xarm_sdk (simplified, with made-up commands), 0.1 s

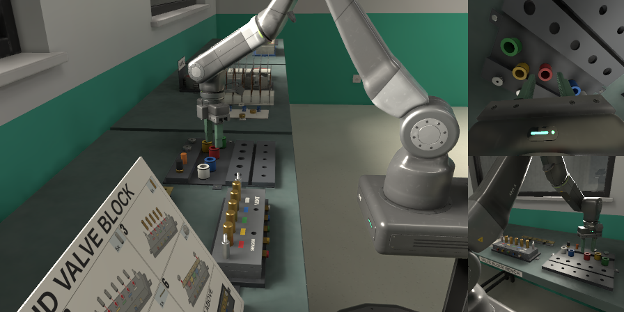R 582 -211 883, 0 0 -100, -62 78 0, 44. Base. Camera 413 902 1316, 9 -91 -40, -100 -9 -1
arm.set_servo_cartesian([582.3, -210.7, 882.9, -180.0, 0.1, -141.5])
arm.set_gripper_position(343)
base.move(0.0, 0.0, 0.0)

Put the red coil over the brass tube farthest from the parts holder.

arm.set_servo_cartesian([582.6, -210.9, 880.0, -180.0, 0.1, -141.5])
base.move(0.0, 0.1, 0.0)
